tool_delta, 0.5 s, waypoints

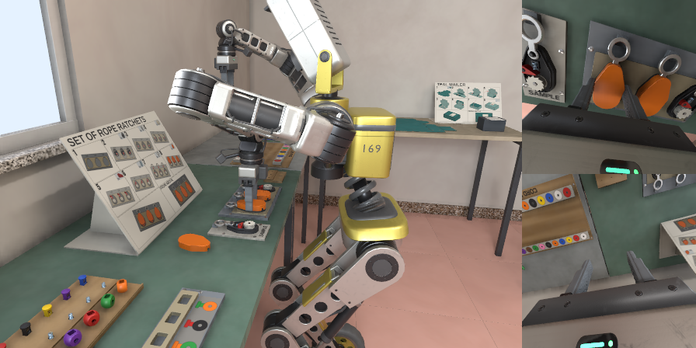R -122 111 1339, 0 100 0, -21 0 -98, 62. L -28 394 940, 0 100 0, 18 0 98, 49. Base. Camera 425, 0 31 95, 100 0 0

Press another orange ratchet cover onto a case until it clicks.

R500500500500500500500 L500500501500500500490 B500500500
